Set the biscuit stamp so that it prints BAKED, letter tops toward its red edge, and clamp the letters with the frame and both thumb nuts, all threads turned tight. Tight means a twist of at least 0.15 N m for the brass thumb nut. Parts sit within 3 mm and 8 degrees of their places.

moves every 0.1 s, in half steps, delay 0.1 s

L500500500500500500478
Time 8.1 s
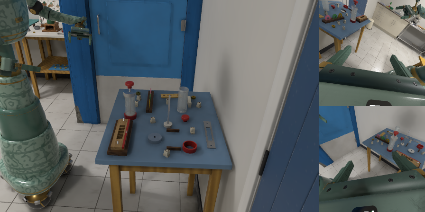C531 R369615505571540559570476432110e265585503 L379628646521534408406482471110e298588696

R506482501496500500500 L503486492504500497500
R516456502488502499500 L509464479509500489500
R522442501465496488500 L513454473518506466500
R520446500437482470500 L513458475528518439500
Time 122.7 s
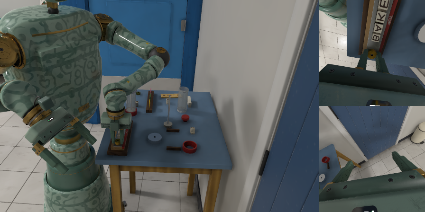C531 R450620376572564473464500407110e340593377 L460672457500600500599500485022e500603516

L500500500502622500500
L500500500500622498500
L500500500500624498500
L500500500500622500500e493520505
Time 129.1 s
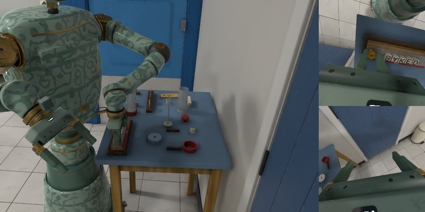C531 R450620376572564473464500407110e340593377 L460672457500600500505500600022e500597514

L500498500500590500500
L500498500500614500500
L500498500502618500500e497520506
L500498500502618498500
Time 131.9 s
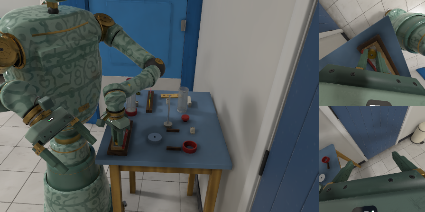C531 R450620376572564473464500407110e340593377 L460672457500600500431500573022e496616520

hold
L500498500500500500512
hold
hold
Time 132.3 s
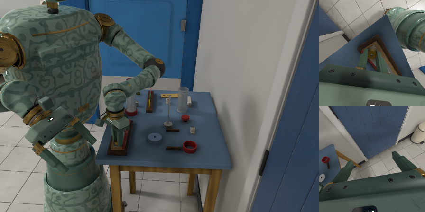C531 R450620376572564473464500407110e340593377 L460672457500600500433500574034e496616520

hold
L500500502500492500500
L500500502500454500500e500502500
L500500500498410500500
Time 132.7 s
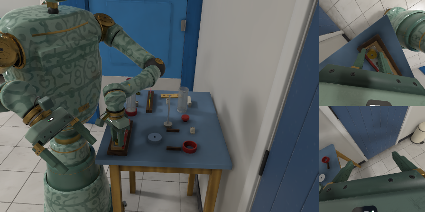C531 R450620376572564473464500407110e340593377 L460672457500600500432500573034e496616520

L498498500498386500500
L500498500498382500500
L500500502500382500500
L500500502500382500500
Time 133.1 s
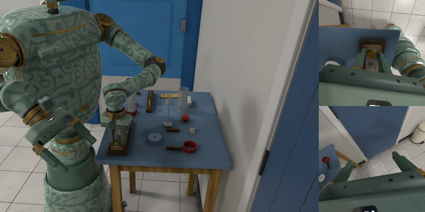C531 R450620376572564473464500407110e340593377 L460672457500600500400500499034e497613519

L500498500500382500500e502490496
L498498500498382500500
L498500502498382500500
L500500502498382500500
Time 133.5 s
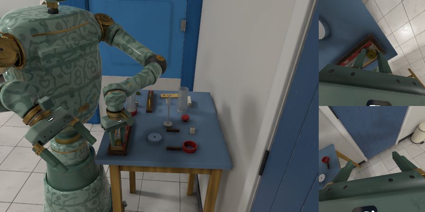C531 R450620376572564473464500407110e340593377 L460672457500600500427500432034e497612519

L500498500500382500500
L500498500500382500500
L500498500498384500500
L500500502498382500500e502492500
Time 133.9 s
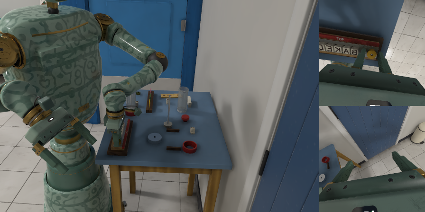C531 R450620376572564473464500407110e340593377 L460672457500600500503500400034e498608517

L500500502498380502500
L500500500500382502500
L500500500500382500500
L500498500500382500500
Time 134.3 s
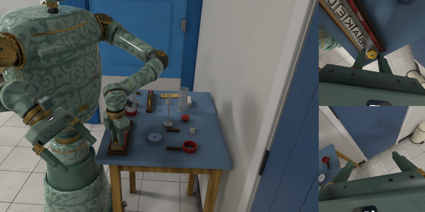C531 R450620376572564473464500407110e340592377 L460672457500600500583500444034e499605517

L500498500498382500500
L500500502498382500500
L500500502498382500500
L498498502500382502500e502490496
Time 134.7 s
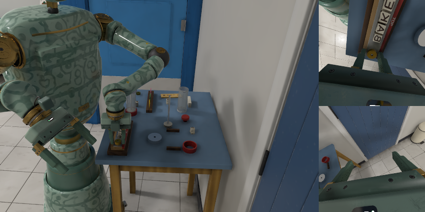C531 R450620376572564473464500407110e340592377 L460672457501600500599500514034e500602516

L500498500500384502500
L500498500498382500500
L500500500498382500500
L498500500498388500500
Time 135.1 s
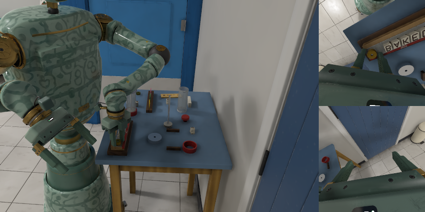C531 R450620376572564473464500407110e340593377 L460672457500600500555500583034e500599515

L500500500500428500500
L500498502
L500498502500496500500
hold
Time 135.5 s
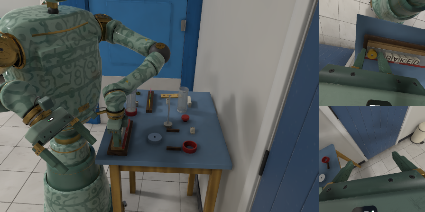C531 R450620376572564473464500407110e340593377 L460672457500600500505500600034e500597514

hold
L500500500500500500466
hold
hold
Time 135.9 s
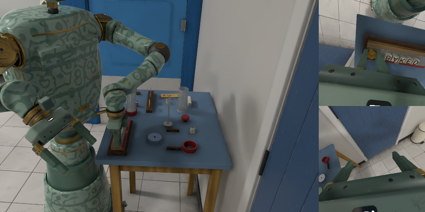C531 R450620376572564473464500407110e340593377 L460672457500600500505500600022e500597514

hold
L500500500500508500500
L500500500500548500500
L500500500500590500500e499518508
L500500500502614500500
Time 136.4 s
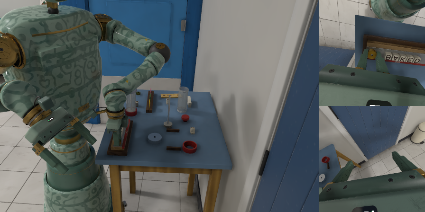C531 R450620376572564473464500407110e340593377 L460672457500600500526500596022e500598514

L500500500502618500500
L500500500502618500500
L500500500502618498500
L500500500502618498500e497520506
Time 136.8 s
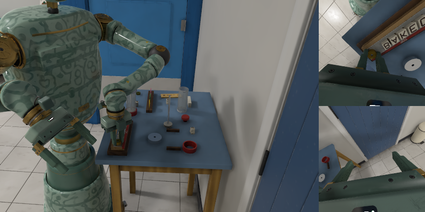C531 R450620376572564473464500407110e340593377 L460672457500600500584500554022e500600515

L500500500502618500500
L500500500500618500500
L500500500500620498500
L498500500500620498500
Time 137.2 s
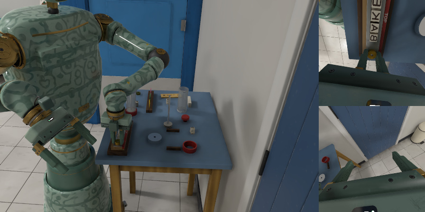C531 R450620376572564473464500407110e340593377 L460672457500600500596500473022e499604517

L498500500500618500500
L500500500502616500500e495518505
L500500500502618498500
L498500500500618498500
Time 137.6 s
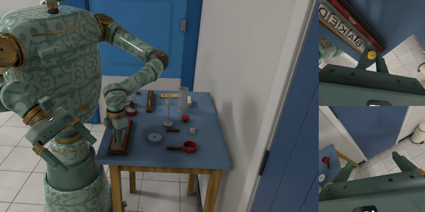C531 R450620376572564473464500407110e340593377 L460672457500600500543500410022e499607518

L498500500500618500500
L498500500502620500500
L498500500502620500500e493518505
L498500500502618500500
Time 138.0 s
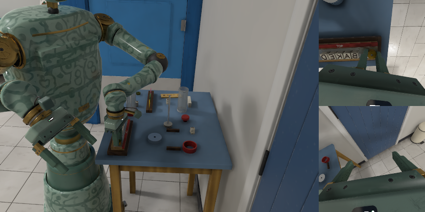C531 R450620376572564473464500407110e340593377 L460673457500600500461500408022e498610518

L498500500500618500500
L498500500500618500500
L498500500502618500500
L498500500502618500500e494516503
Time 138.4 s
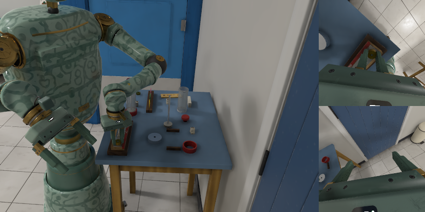C531 R450620376572564473464500407110e340593377 L460673457500600500405500468022e497613519

L500500500502620500500
L500500500500618500500
L500500500500610500500
L500500500500570500500
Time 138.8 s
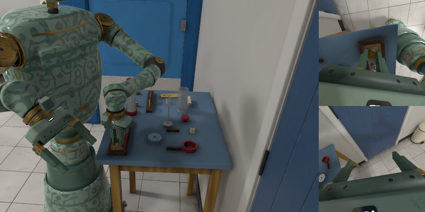C531 R450620376572564473464500407110e340593377 L460673457500600500419500558022e496616520

L500500500500530500500
hold
hold
L500498500500498500512
